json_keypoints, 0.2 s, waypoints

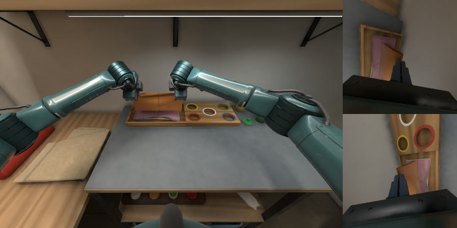R 674 -38 172, 69 -1 -73, -73 -1 -69, 2. L 674 163 170, 69 1 -72, 72 0 69, 2. Base. Head 0 38. Camera 116 0 481, 79 0 -61, 0 -100 0
{"right": {"points": [591.1, -36.3, 258.6, 681.7, -37.6, 179.2, 665.8, -37.7, 164.0]}, "left": {"points": [590.9, 161.9, 256.6, 681.7, 162.9, 177.5, 665.9, 162.9, 162.4]}, "base": [0.0, 0.0, 0.000], "head": [-0.001, 0.662]}

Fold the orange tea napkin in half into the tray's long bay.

{"right": {"points": [615.1, -30.8, 248.5, 709.5, -32.2, 173.6, 695.8, -32.3, 159.1]}, "left": {"points": [614.7, 167.4, 246.8, 709.2, 169.5, 172.2, 695.5, 169.6, 157.6]}, "base": [0.0, -0.2, 0.000]}
